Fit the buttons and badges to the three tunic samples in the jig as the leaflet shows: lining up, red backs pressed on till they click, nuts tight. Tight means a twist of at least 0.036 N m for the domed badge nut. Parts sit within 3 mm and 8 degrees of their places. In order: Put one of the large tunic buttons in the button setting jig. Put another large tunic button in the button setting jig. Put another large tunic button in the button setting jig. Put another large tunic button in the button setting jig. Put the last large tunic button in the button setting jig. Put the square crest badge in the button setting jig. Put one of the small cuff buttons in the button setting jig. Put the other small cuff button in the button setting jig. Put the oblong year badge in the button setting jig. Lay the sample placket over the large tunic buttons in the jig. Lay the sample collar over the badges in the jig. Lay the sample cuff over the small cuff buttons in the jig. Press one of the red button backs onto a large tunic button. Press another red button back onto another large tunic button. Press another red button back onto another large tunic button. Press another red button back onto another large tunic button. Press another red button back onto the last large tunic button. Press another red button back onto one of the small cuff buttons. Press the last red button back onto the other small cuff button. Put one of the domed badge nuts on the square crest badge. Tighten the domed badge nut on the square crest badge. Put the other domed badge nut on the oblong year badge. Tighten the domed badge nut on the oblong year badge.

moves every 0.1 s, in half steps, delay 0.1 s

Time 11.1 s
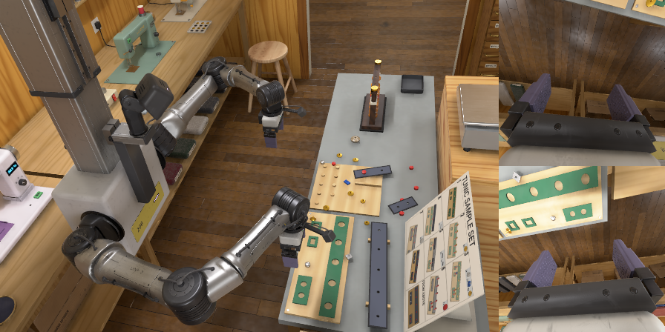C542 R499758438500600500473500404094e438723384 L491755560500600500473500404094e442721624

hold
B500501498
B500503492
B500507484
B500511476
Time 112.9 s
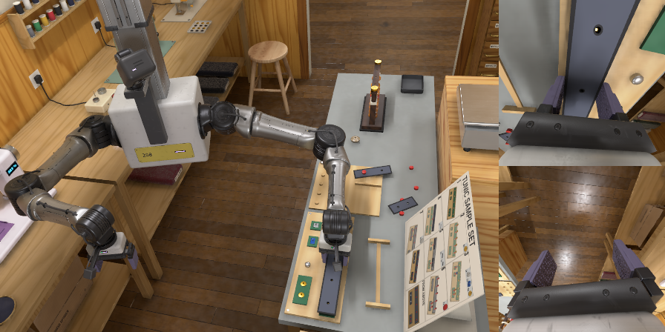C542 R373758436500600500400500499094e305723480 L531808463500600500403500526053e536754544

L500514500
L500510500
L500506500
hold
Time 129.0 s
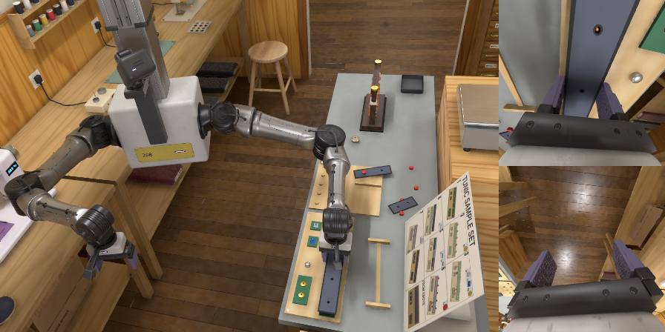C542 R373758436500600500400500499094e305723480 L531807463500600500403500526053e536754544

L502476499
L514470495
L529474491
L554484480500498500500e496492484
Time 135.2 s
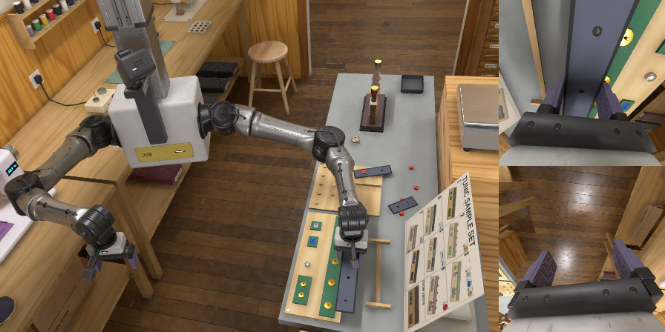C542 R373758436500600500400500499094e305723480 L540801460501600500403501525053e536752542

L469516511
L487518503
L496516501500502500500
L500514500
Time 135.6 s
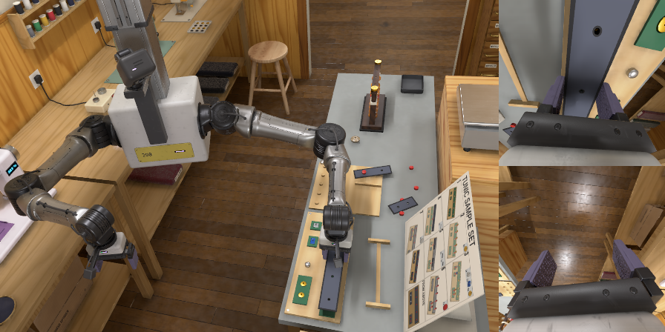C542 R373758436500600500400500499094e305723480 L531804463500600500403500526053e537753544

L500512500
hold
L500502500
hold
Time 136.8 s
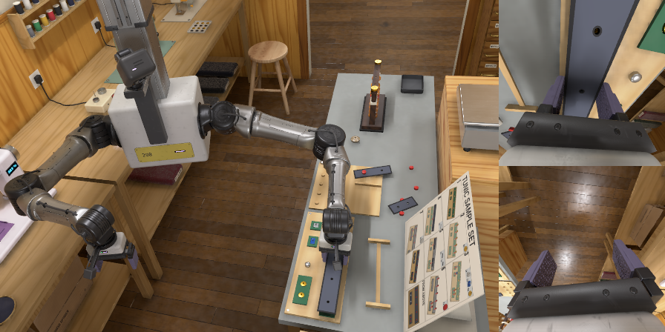C542 R373758436500600500400500499094e305723480 L531807463500600500404500527053e536753544

L500516500
L500516502
L500514500
L500510500
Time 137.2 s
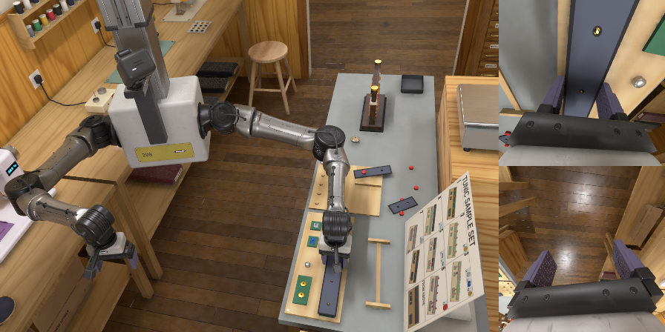C542 R373758436500600500400500499094e305723480 L531810463500600500403500526053e536754544

L500506500
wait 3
L501502504
hold
hold
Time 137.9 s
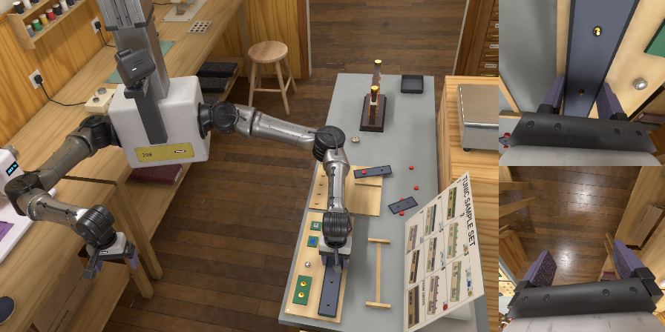C542 R373758436500600500400500499094e305723480 L531811463500600500403500526053e536755544

hold
L500504502
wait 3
L498502500
L497502497
L499502496
L501502496
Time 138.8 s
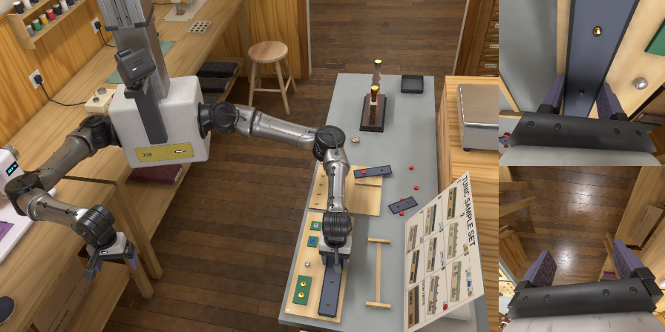C542 R373758436500600500400500499094e305723480 L531811463500600500403500526053e536755544

L502502499
L503502503
hold
L501502504
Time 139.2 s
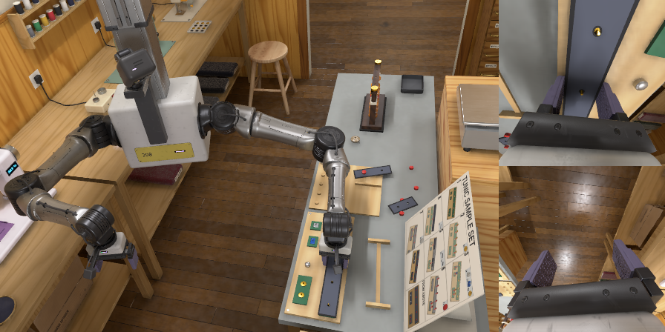C542 R373758436500600500400500499094e305723480 L531811463500600500403500526053e536755544

L499502506
L497502505
L496502501
L494502499
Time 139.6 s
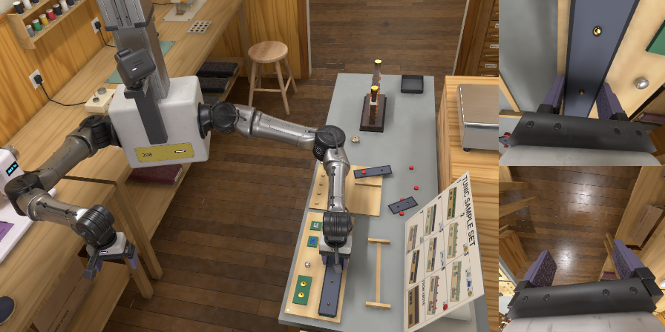C542 R373758436500600500400500499094e305723480 L531811463500600500403500526053e536755544

L495502497
L497502495
L499502498
L500504500
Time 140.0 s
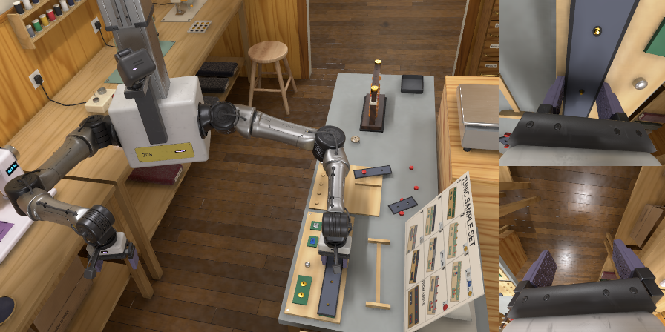C542 R373758436500600500400500499094e305723480 L530811463500600500404500526053e536755544

hold
L501504502
hold
hold
hold
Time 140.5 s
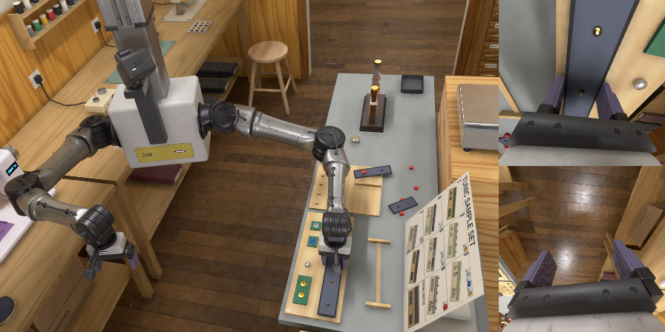C542 R373758436500600500400500499094e305723480 L530811463500600500403500526053e536755544

L502500500
L501496502
L501488502
L500482500
L500484498
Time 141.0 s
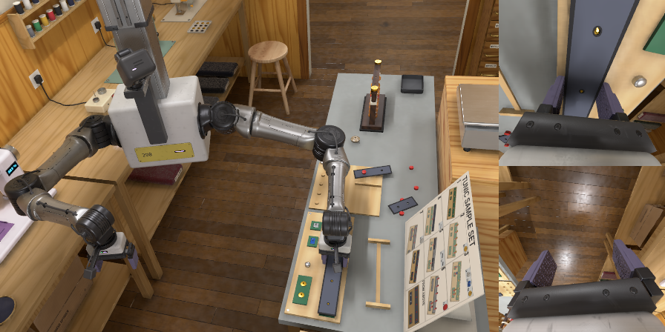C542 R373758436500600500400500499094e305723480 L531809463500600500403500526053e536755544

L500488498
hold
L500498500
L500498500
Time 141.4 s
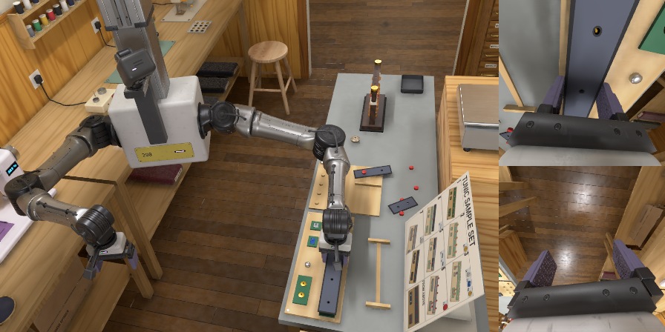C542 R373758436500600500400500499094e305723480 L531807463500600500403500526053e536754544

hold
hold
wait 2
L500502500500502500500
hold
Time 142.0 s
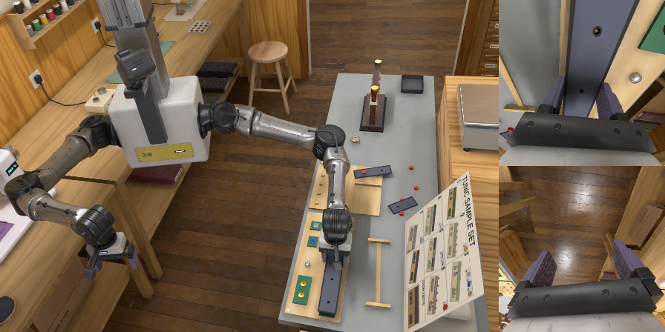C542 R373758436500600500400500499094e305723480 L531807463500600500403500526053e536754544

L500508502
L500512502
L500514500
L500514500
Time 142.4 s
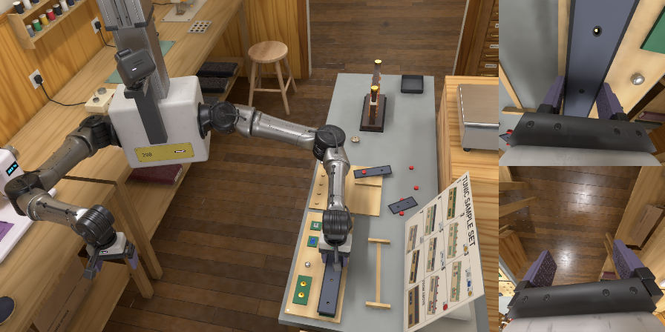C542 R373758436500600500400500499094e305723480 L531809463500600500404500527053e536754544

L500512500
L500508500
L500504500
L500504500
hold
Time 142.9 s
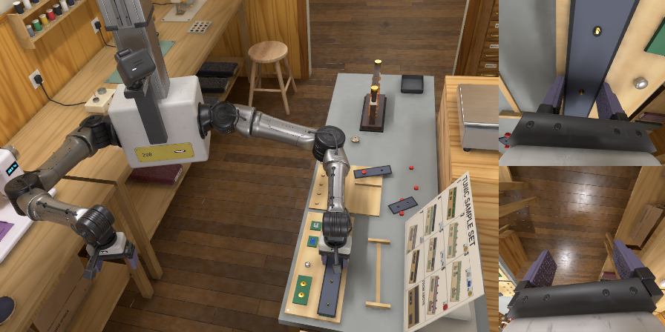C542 R373758436500600500400500499094e305723480 L531811463500600500404500527053e536755544

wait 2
L502502499
hold
L501502502
hold
L499502504
L497502503
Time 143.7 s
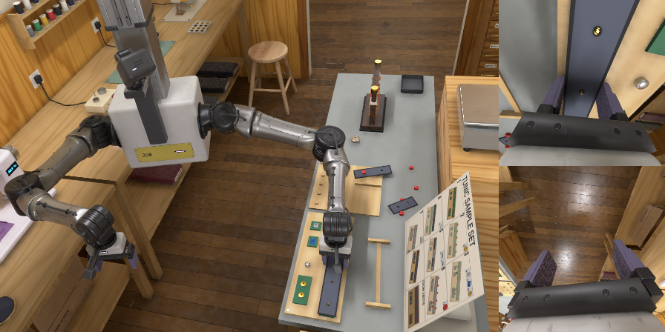C542 R373758436500600500400500499094e305723480 L531811463500600500404500527053e536755544

L496502501
L496502499
L497502497
hold
L501502496
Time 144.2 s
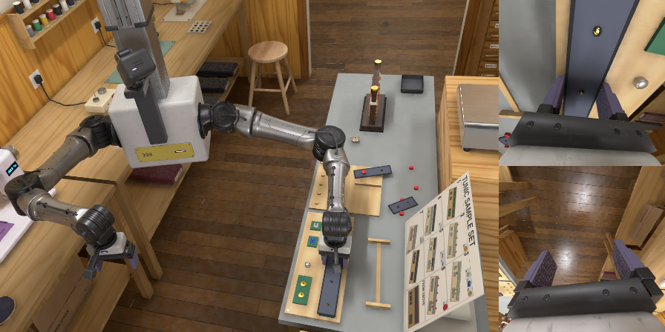C542 R373758436500600500400500499094e305723480 L530811463500600500404500527053e536755544

hold
L502502499
L502502500
L500504502
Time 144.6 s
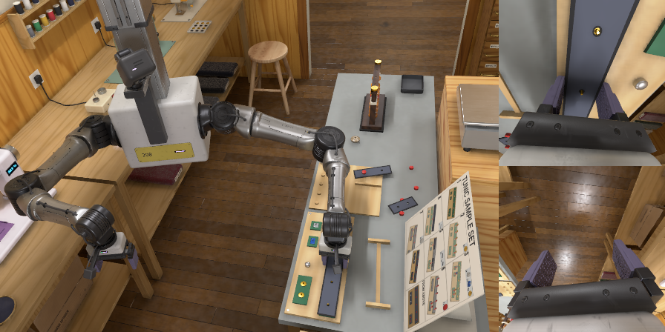C542 R373758436500600500400500499094e305723480 L531811463500600500404500527053e536755544

hold
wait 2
L499504504
L499502506
L497502505
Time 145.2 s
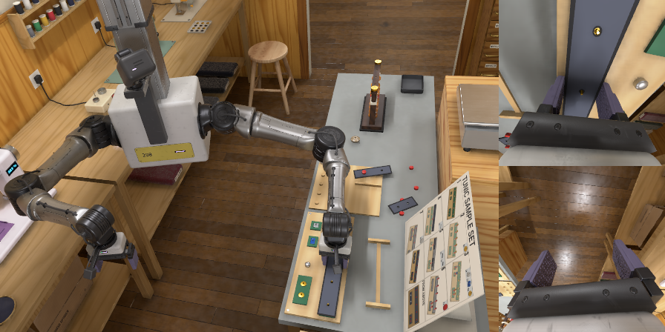C542 R373758436500600500400500499094e305723480 L531811463500600500404500527053e536755544

L496502501
L497502497
L497502495
L499502496
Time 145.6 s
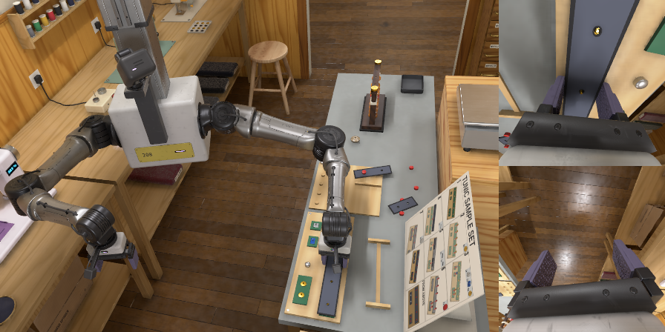C542 R373758436500600500400500499094e305723480 L530811463500600500404500526053e536755544

L503502497
L504502499
L504502501
L503502505
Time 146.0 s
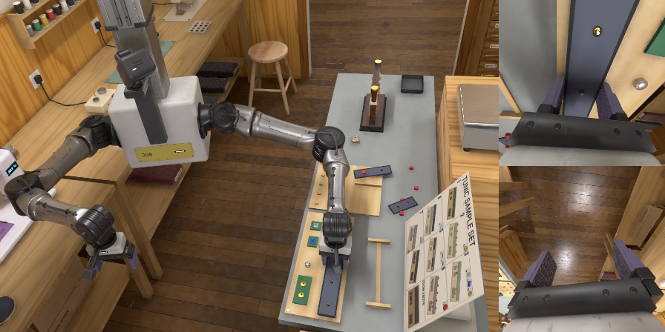C542 R373758436500600500400500499094e305723480 L531811463500600500404500527053e536755544

L501502506
L497502505
hold
hold
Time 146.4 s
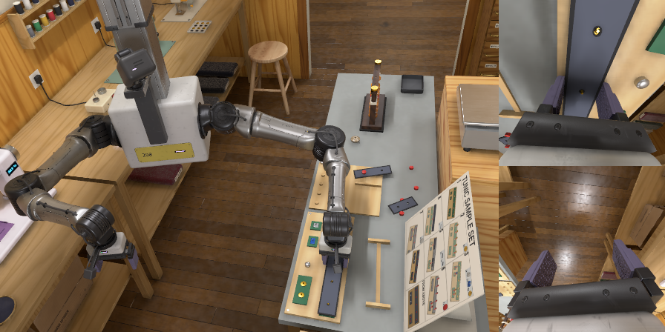C542 R373758436500600500400500499094e305723480 L531811463500600500404500527053e536755544

L498504500
L499504498
hold
hold
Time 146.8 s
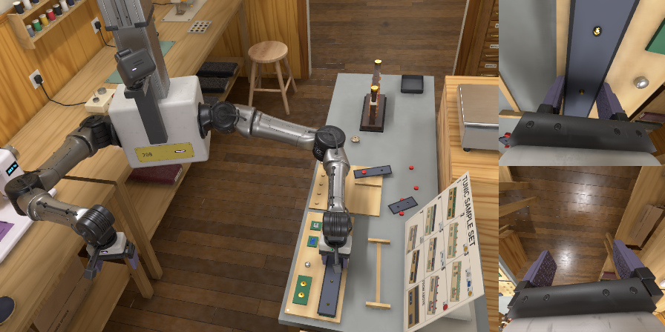C542 R373758436500600500400500499094e305723480 L531811463500600500404500527053e536755544

L499500498
L499496498
L500488500
L500482500
L500484500
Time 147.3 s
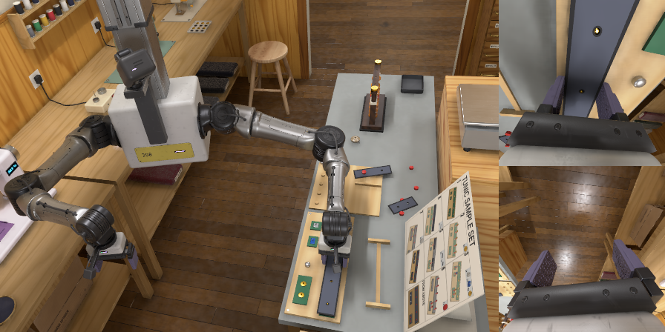C542 R373758436500600500400500499094e305723480 L530809463500600500404500527053e536755544

L500488500
L500492500
hold
hold
